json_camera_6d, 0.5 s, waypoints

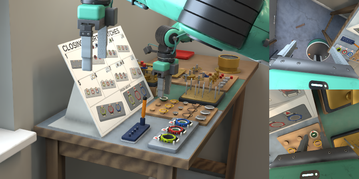R 107 10 1636, -5 95 31, 55 -23 80, 38. L -87 -68 982, -4 95 30, 19 -29 94, 110. Base. Camera 545, 4 -95 -30
{"right": {"position": [0.107, 0.010, 1.636], "rotation": [-0.836, -0.204, 0.509, 0.546, -0.232, 0.805], "gripper": 0.038}, "left": {"position": [-0.087, -0.068, 0.982], "rotation": [-0.981, -0.093, 0.168, 0.188, -0.289, 0.939], "gripper": 0.110}, "base": [0.000, 0.000, 0.000]}

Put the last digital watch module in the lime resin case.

{"right": {"position": [0.107, 0.022, 1.640], "rotation": [-0.836, -0.204, 0.509, 0.546, -0.232, 0.805], "gripper": 0.038}, "left": {"position": [-0.087, -0.068, 0.982], "rotation": [-0.981, -0.097, 0.167, 0.188, -0.287, 0.939], "gripper": 0.110}, "base": [0.000, 0.000, 0.000]}
